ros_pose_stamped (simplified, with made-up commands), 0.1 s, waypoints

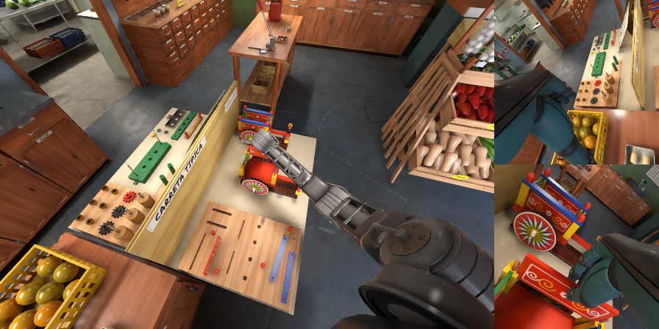R 556 -561 1076, -2 -5 -100, 41 -91 4, 1, tips 16 39 125, 25 54 125, 6 55 125, -10 43 55. L 420 401 1542, 0 0 -100, -88 47 0, 96, tips 15 12 123, 21 -106 124, 4 -106 125, -13 -107 122. Base. Head -48 55. Camera 209 -54 1805, 39 -43 -81, -74 -67 0
right_pose: {position: {x: 0.5560, y: -0.5608, z: 1.0764}, orientation: {x: 0.977, y: 0.210, z: -0.015, w: 0.023}}
right_gripper: {position: 0.0007}
right_thumb: {thumb_x: 0.0157, thumb_y: 0.0389, thumb_z: 0.1245}
right_index: {index_x: 0.0246, index_y: 0.0544, index_z: 0.1254}
right_middle: {middle_x: 0.0061, middle_y: 0.0549, middle_z: 0.1252}
right_ring: {ring_x: -0.0100, ring_y: 0.0427, ring_z: 0.0555}
left_pose: {position: {x: 0.4201, y: 0.4011, z: 1.5415}, orientation: {x: 0.512, y: -0.859, z: 0.002, w: 0.001}}
left_gripper: {position: 0.0960}
left_thumb: {thumb_x: 0.0151, thumb_y: 0.0120, thumb_z: 0.1231}
left_index: {index_x: 0.0211, index_y: -0.1057, index_z: 0.1242}
left_middle: {middle_x: 0.0040, middle_y: -0.1062, middle_z: 0.1253}
left_ring: {ring_x: -0.0125, ring_y: -0.1069, ring_z: 0.1215}
base: {forward: 0.0000, left: 0.0000, turn_left: 0.000}
head: {pan: -0.830, tilt: 0.952}

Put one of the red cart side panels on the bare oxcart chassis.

right_pose: {position: {x: 0.5554, y: -0.5611, z: 1.0521}, orientation: {x: 0.977, y: 0.210, z: -0.014, w: 0.024}}
right_gripper: {position: 0.0004}
right_thumb: {thumb_x: 0.0193, thumb_y: 0.0582, thumb_z: 0.1173}
right_index: {index_x: 0.0217, index_y: 0.0437, index_z: 0.1211}
right_middle: {middle_x: 0.0055, middle_y: 0.0462, middle_z: 0.1211}
right_ring: {ring_x: -0.0099, ring_y: 0.0419, ring_z: 0.0560}
left_pose: {position: {x: 0.4198, y: 0.4013, z: 1.5414}, orientation: {x: 0.514, y: -0.858, z: 0.000, w: 0.003}}
base: {forward: 0.0001, left: 0.0000, turn_left: 0.000}
head: {pan: -0.820, tilt: 0.955}
